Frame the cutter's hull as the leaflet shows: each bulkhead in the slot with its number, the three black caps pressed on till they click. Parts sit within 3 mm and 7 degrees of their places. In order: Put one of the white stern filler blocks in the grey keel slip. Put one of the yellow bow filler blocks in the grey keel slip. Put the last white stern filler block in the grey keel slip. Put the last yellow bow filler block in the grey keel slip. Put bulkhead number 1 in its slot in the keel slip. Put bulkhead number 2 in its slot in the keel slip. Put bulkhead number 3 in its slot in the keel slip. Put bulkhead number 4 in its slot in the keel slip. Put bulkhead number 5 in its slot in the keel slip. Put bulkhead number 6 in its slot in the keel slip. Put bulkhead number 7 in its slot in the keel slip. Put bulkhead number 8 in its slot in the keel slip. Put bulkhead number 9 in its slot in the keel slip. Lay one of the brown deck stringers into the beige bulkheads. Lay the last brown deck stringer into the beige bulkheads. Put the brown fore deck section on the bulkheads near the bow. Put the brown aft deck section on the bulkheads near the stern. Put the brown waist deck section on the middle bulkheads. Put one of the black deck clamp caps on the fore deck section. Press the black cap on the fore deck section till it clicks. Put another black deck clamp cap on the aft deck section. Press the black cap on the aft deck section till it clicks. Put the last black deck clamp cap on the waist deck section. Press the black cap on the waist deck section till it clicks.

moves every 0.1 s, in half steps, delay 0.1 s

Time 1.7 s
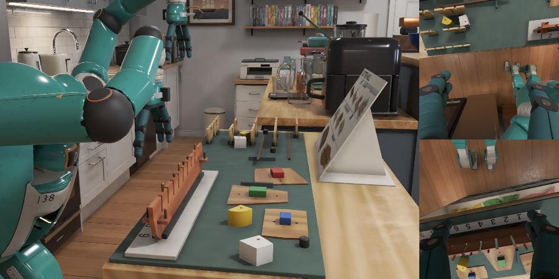C513 R468568513500600500531501595126t500425646i512574647m488574647e458539446 L478521607500600500470500405126t500575645i512426647m488426647e419496638

hold
B500501500
B501504501
B501507502
B501511503
B502515503
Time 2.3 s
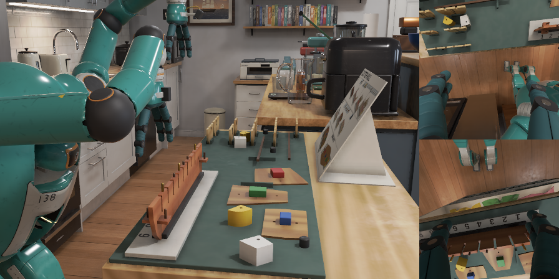C513 R469568515500600500531500595126t500425646i512574647m488574647e459539448 L478521609500600500470500405126t500575645i512426647m488426647e419496640

B503518504
B503521505
B503524505
B504527506
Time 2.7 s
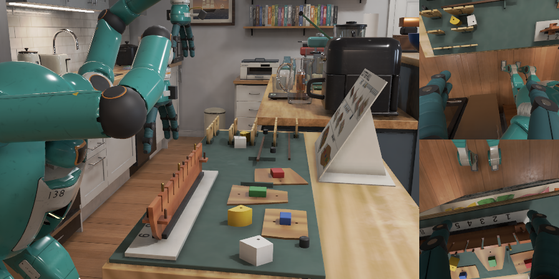C513 R473568523499600500530500595126t500425646i512574647m488574647e463539456 L481521617500600500471500404126t500575645i512426647m488426647e421496647

B504530507
B504532507
B505534507
B505536508
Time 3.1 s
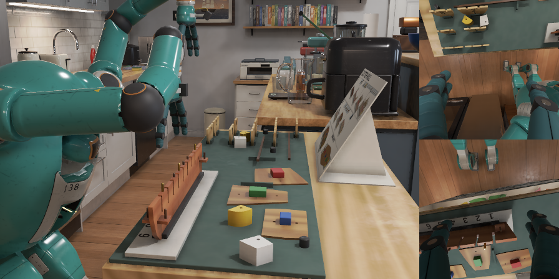C513 R478568536499600500528500596126t500425646i512574647m488574647e470539469 L484521631500600500473500404126t500575645i512426647m488426647e424496659

B505537509
B505538509
B505538508
B505538508
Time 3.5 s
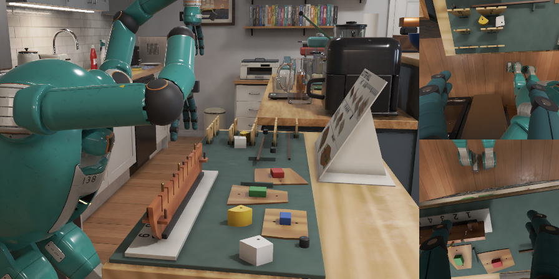C513 R485568554499600500525501597126t500425646i512574647m488574647e479539486 L489521648500600500475500403126t500575645i512426647m488426647e428496675

B505538509
B505538509
B505537508
B505536508
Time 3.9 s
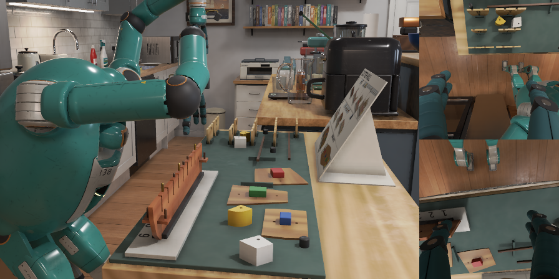C513 R491568572499600500523501597126t500425646i512574647m488574647e487539504 L493521667500600500478500402126t500575645i512426647m488426647e431496692

B505535508
B504533507
B504531507
B504528507
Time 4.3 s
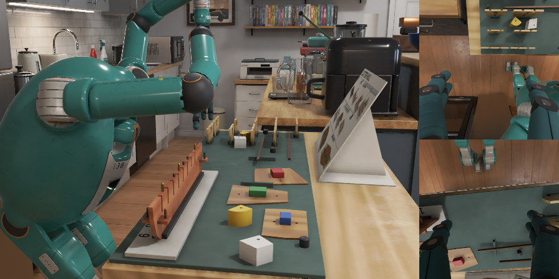C513 R497568589499600499521501598126t500425646i512574647m488574647e494539521 L496521683500600500480500402126t500575645i512426647m488426647e434496707

B504525506
B503522505
B502520504
B502517503
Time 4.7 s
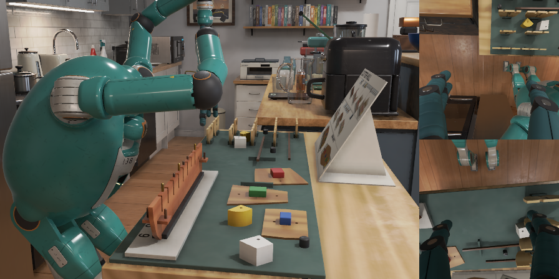C513 R501568601499600499519501598126t500425646i512574647m488574647e499539533 L498521696500600500482500402126t500575645i512426647m488426647e435496719

B502513503
B502509502
B501505501
hold
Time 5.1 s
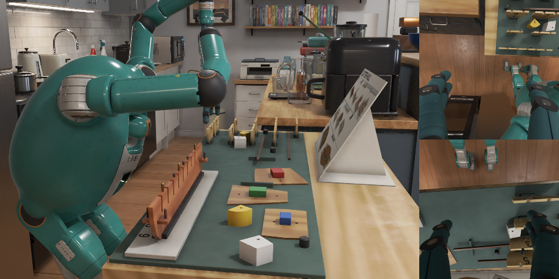C513 R502568608499600499518501598126t500425646i512574647m488574647e502539540 L499521702500600500483500401126t500575645i512426647m488426647e436496725

hold
hold
hold
hold
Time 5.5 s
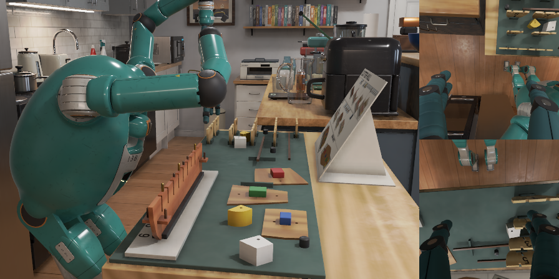C513 R502568608500600500518501598126t500425646i512574647m488574647e502539540 L499521702500600500483500401126t500575645i512426647m488426647e436496725

hold
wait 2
L503504503
L508510506497498500500e510512510
L517518509494496500500e518522519
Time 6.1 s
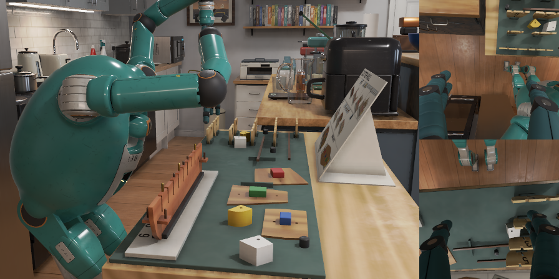C513 R502568608500600500518501598126t500425646i512574647m488574647e502539540 L499521703500600500483500401126t500575645i512426647m488426647e436496725

L528528512492494500500e526532525
L538540511489492500500e538542530
L548548507487494501500e549550531
L554554498489494503500e560554528
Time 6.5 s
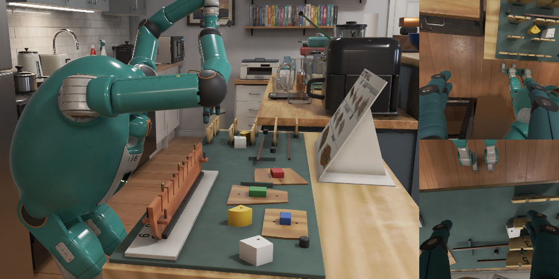C513 R502568608500600500518501598126t500425646i512574647m488574647e502539540 L505527705500600494487494401126t500575645i512426647m488426647e442503730

L564560486490494504500e575556523
L570560472493496504500e582554513
L572558456496500504500e590550502
L573554440499502504500
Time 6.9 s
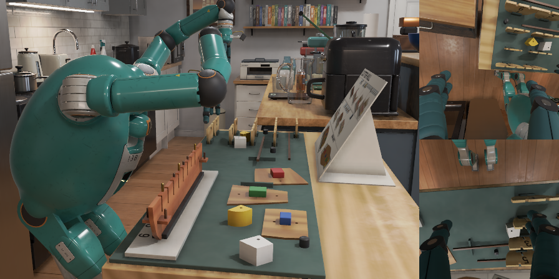C513 R502568608500600500518501598126t500425646i512574647m488574647e502539540 L518540701497599486491486401126t500575645i512426647m488426647e458515735

L572546428503502503500
L565540421506504500500e593526466
L557530418509506497500e580508459
L548522417510504496500e572502456
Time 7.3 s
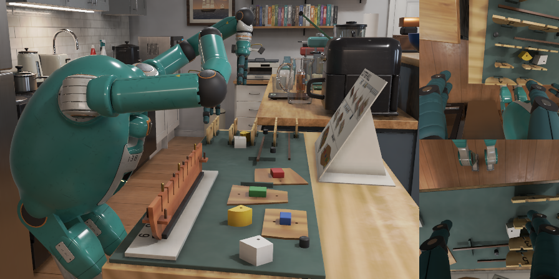C513 R503568608500600499518501598126t500425646i512574647m488574647e502539540 L534550686494599488490487401126t500575645i512426647m488426647e479523730

L540516423511504495500e566500453
L532512433511504495500e553498457
L524506444509504494500e542496463
L515502458506504494500e525490474
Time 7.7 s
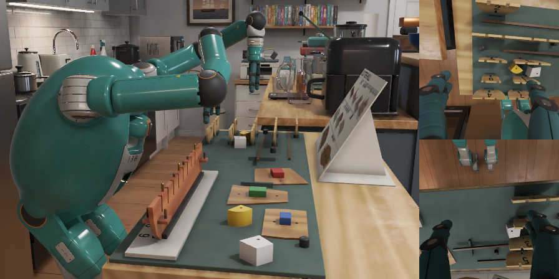C513 R502568608499600499518501598126t500425646i512574647m488574647e502539541 L543554669497600497486496401126t500575645i512426647m488426647e494523720

L508502476e516492482
L503500492501500499500
L501500499
hold
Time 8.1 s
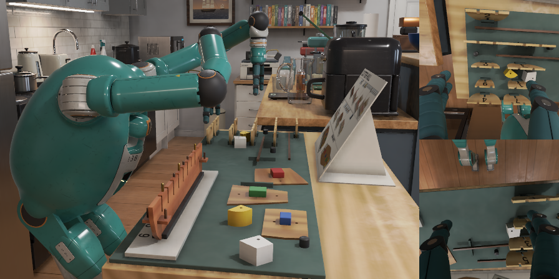C513 R502568608500600500518501598126t500425646i512574647m488574647e502539540 L545554663500600500484500401126t500575645i512426647m488426647e498522715

hold
R508502506t500503500i500498500m500498500 L491502508t500498500i500501500m500501500
R521506513t500507503i500495502m500495502e500484508 L480504517t500492503i500506502m500506502
R535508525500502500500t500503500i500497500m500497500e497466506 L466504530t500497500i500503500m500503500
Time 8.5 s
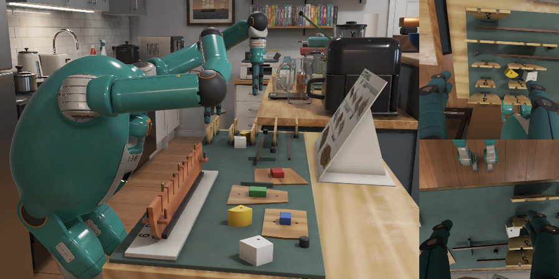C513 R504569609499600500518501598126t500427646i512573647m488573647e502539541 L544555664500600500484500401126t500574646i512427647m488427647e497522716

R545510532t500509499i500490499m500490499e495456515 L454506542t500490500i500511500m500511500
R547512535501502499500t500508498i500491499m500491499e495458524 L448506547t500492498i500510499m500510499
R549514533501502499500t500509499i500490499m500490499e495462530 L445510547t500491499i500510499m500510499
R550512535501502499500t500507500i500489500m500489500e497478537 L447508546t500493499i500510499m500510499
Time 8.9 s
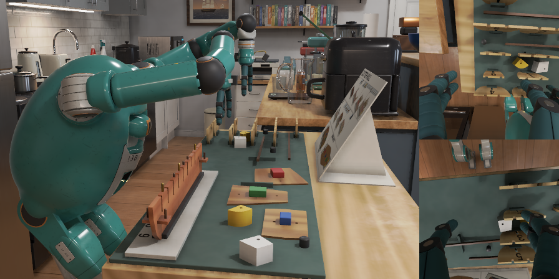C513 R513571616499600499519501598109t500436646i512562647m488562647e501531544 L534556673500600500484500401108t500563646i512438647m488438647e487522724

R549514533501502499500t500506500i500489500m500489500e498492541 L447506546t500494500i500511500m500511500
R543522530t500506500i500488500m500488500e499510537 L448508547t500494500i500512500m500512500
R536524523501502499500t500506500i500489500m500489500e501512533 L450508546t500494500i500512500m500512500
R524526516t500507500i500488500m500488500 L448508544t500493500i500512500m500512500
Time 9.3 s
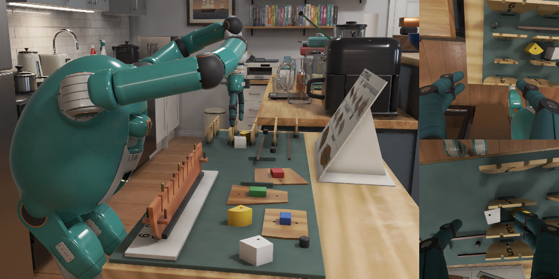C513 R523575623499600500521500598088t500444646i512550647m488550647e500528553 L522558684500600500484500401089t500556646i512450647m488450647e471520733

R511522509t500508500i500488500m500488500 L450506543t500492500i500512500m500512500
R507526504t500509500i500495500m500495500 L461504535t500491500i500512500m500512500
R506530503t500509500i500495500m500495500 L476504521t500491500i500512500m500512500
R504520501t500509500 L490502510t500491500i500512500m500512500
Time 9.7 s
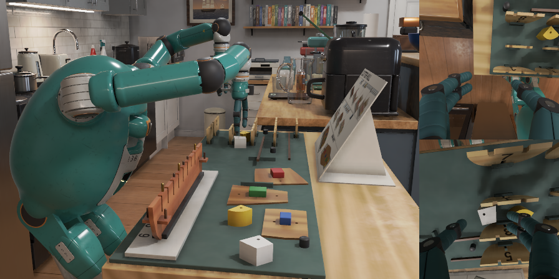C513 R526581624499600500521500598069t500453646i512539647m488539647e501532555 L513559692500600500484500401066t500547646i512464647m488464647e456519737

Rt500508500 Lt500491500i500505500m500505500
Rt500506499i500492499m500492499 Lt500489500i500505500m500505500
Rt500502500i500499500m500499500 L500500500t500488500i500503500m500503500
Rt500507499i500495499m500495499 Lt500494500i500502500m500502500
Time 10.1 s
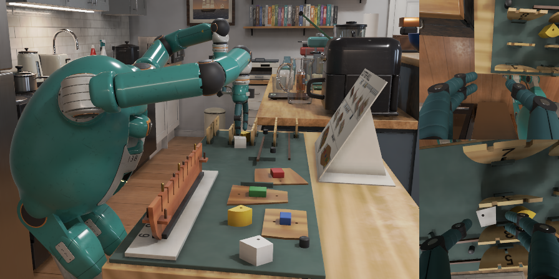C513 R527583624500600500521500598055t500462645i512534646m488534646e501533555 L512559693500600500484500401047t500536646i512472647m488472647e454519737

Rt500501500i500503500m500503500 Lt500492498i500509498m500509498
Lt500499500i500501500m500501500
R496506499t500499500i500501500m500501500 Lt500495499i500503499m500503499
R489514497497502500500 Lt500487497i500507498m500507498
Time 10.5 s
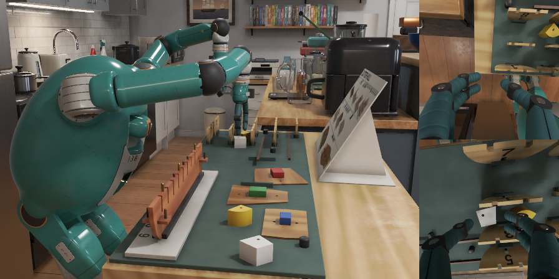C513 R527583624500600500521500598054t500464645i512535646m488535646e501533555 L512559693500600500484500401034t500529645i512477646m488477646e454519737

R489518497t500501500i500499500m500499500 Lt500498501i500498501m500498501
R493520498t500505500i500497500m500497500 Lt500501501
R499516499t500507500i500493500m500493500
R500508500t500501500i500499500m500499500
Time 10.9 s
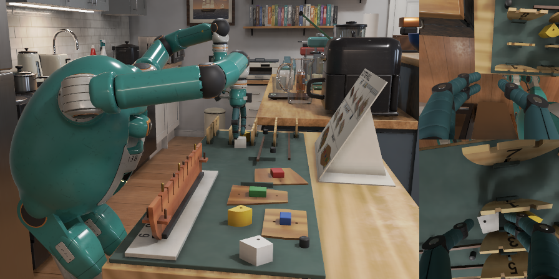C513 R525587624500600499522501598050t500466645i512534646m488534646e501535555 L512559693500600500484500401031t500525645i512477647m488477647e454519737

Rt500504500i500496500m500496500
Rt500505500i500495500m500495500
Rt500505500i500496500m500496500
Rt500505500i500495500m500495500
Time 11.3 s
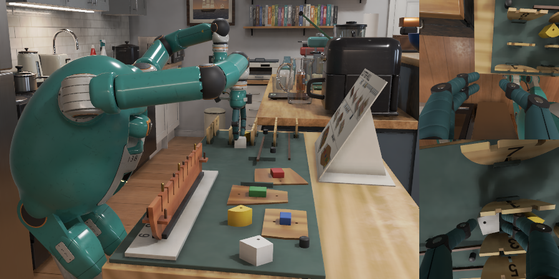C513 R525587624500600499522501598040t500471645i512528646m488528646e501535555 L512559693500600500484500401034t500526645i512475647m488475647e454519737

Rt500501500i500499500m500499500
Rt500504499i500497500m500497500
Rt500501500
Rt500502500
Rt500500501
Rt500502500i500498500m500498500
Rt500499500i500499500m500499500
hold
R500492500t500499500
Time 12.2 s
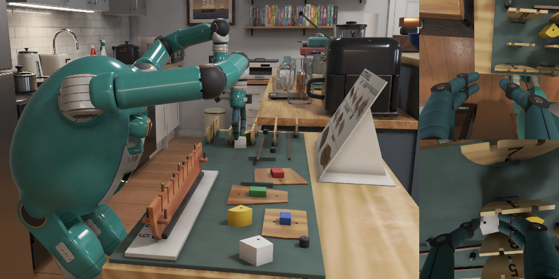C513 R525587624500600499522501598030t500476645i512523646m488523646e501535555 L512559693500600500484500401034t500526645i512475647m488475647e454519737

R500476500
R500450500
R499420499
R490416481500490500500
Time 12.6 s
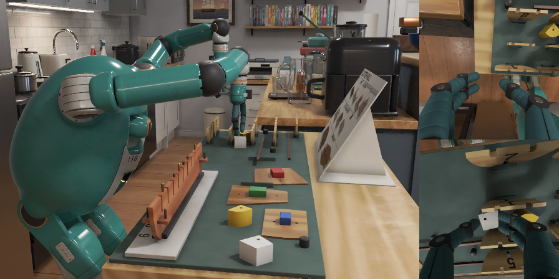C513 R525582624500600499522501598031t500475645i512523646m488523646e501533555 L512559693500600500484500401034t500526645i512475647m488475647e454519737

R477436450500474500500e495452446
R466462422501462501500e493458412
R461478407501456501500e492478397
R458488402499454501500e486484399
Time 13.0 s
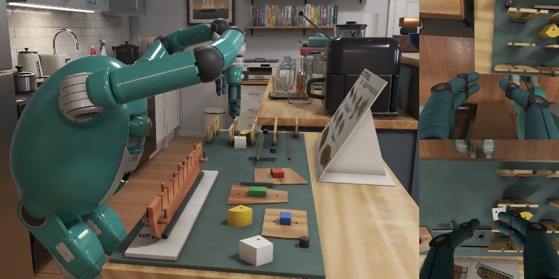C513 R520567614500600500505500600031t500475645i512523646m488523646e499523545 L512559693500600500484500401034t500526645i512475647m488475647e454518737

R458492402499454501500e478482399
R456490403499454501500e472490399
R456490403499454501500
R456490403499452501500
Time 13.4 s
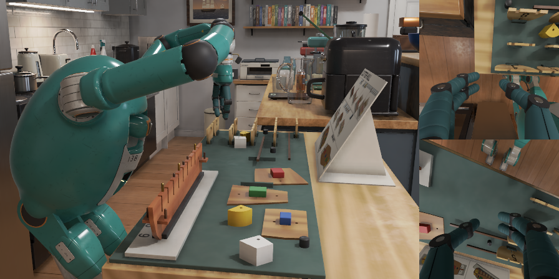C513 R511565593500600500471500596031t500475645i512523646m488523646e495520522 L512559693500600500484500401034t500526645i512475647m488475647e454518737

R458492402499452501500e454498409
R456492403499452501500e441488407
R455490402499454501500e435496410
R456490403499454501500e432506415
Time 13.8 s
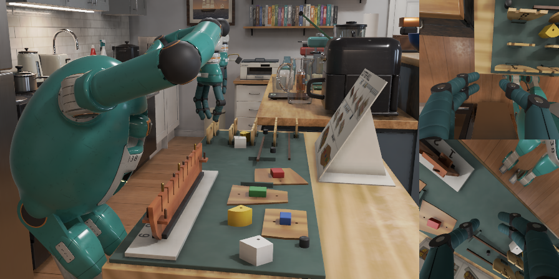C513 R501562572500600500439501579031t500475645i512523646m488523646e484519502 L512559693500600500484500401034t500526645i512475647m488475647e454518737

R459492403499454501500e426510421
R458494404499454501500e418512424
R459498406499454501500e412512432
R467506426499464501500e423508449
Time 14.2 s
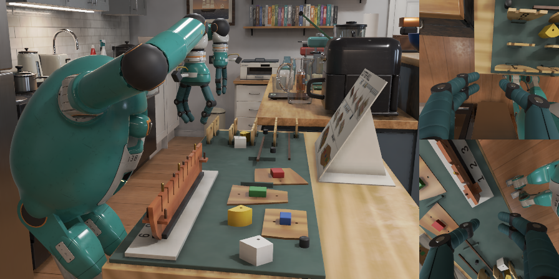C513 R491560551500600500416500554031t500475645i512523646m488523646e467521483 L512559693500600500484500401034t500526645i512475647m488475647e454518737

R480516456499478501500
R492518480499488501500
R499510493
R501502499500500500500
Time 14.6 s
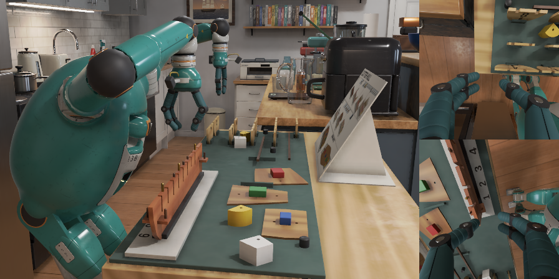C513 R486563540499600499407500536031t500475645i512523646m488523646e455523475 L512559693500600500484500401034t500526645i512475647m488475647e454518737

hold
hold
R505502514500508500500i500501500m500501500
R514506531500516500500t500498500i500503500m500503500
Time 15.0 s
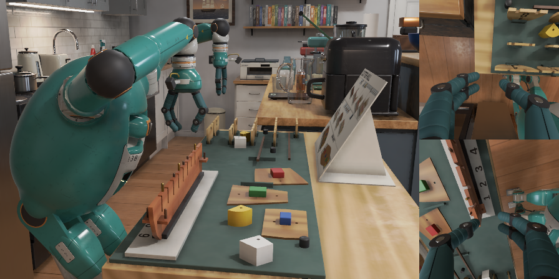C513 R486563540500600499407500537031t500475645i512523646m488523646e455523475 L512559693500600500484500401034t500526645i512475647m488475647e454518737

R527508557500526500500
R538510577500538500500t500497500i500503500m500503500
R544512591500544500500
R545514596500546500500t500497500i500503500m500503500e583494578
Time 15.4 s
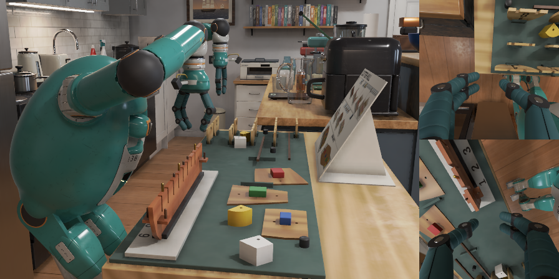C513 R493565553499600499418500557036t500473645i512526646m488526646e468524483 L512559693500600500484500401034t500526645i512475647m488475647e454518737

R545514596500546500500e572490581
R544512594501546499500t500497500i500504500m500504500
R544512594501546499500
R545512596501546499500t500497500i500503500m500503500
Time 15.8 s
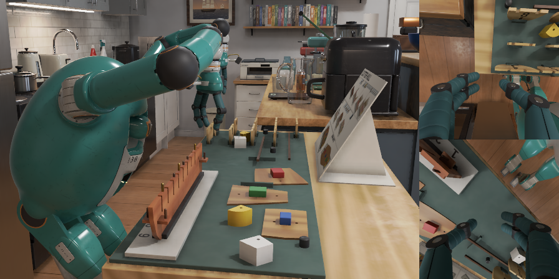C513 R503568574499600499442500582042t500470645i512529646m488529646e485523501 L512559693500600500484500401034t500526645i512475647m488475647e454519737

R546514594501548499500
R546514594501548499500t500497500i500503500m500503500
R544514594501546499500e528494592
R544514594500546497500t500497500i500504500m500504500e520490592
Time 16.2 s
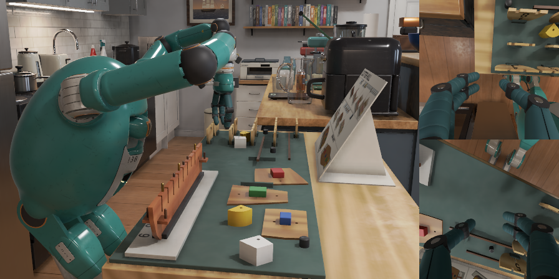C513 R513571595499600499475501597048t500467645i512532646m488532646e495522521 L512559693500600500484500401034t500526645i512475647m488475647e454519737

R545514596500546497500t500497500
R544516591501544499500t500497500
R538520577501538499500
R530524557501530499500
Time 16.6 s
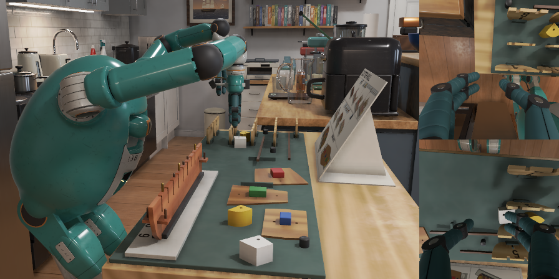C513 R523575615499600498508502600054t500464645i512535646m488535646e499522543 L512559693500600500484500401034t500526645i512475647m488475647e454518737

R519524534501518499500
R510522519501510499500t500499500i500501500m500501500
R504526510501506499500
R504530507501504499500
